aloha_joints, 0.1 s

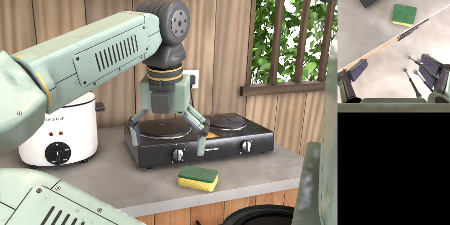R joints -32 115 50 118 53 97 -26, 477 -239 1077, 7 -22 -97, -97 -26 -1, 120. Torso joints 587. Camera 220 257 1297, 44 -86 -26, -89 -46 0
[-0.566, 2.015, 0.870, 2.058, 0.926, 1.687, -0.450, 1.00, 0.587]

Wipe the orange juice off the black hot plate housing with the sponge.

[-0.403, 1.976, 0.951, 2.035, 1.037, 1.636, -0.484, 1.00, 0.587]
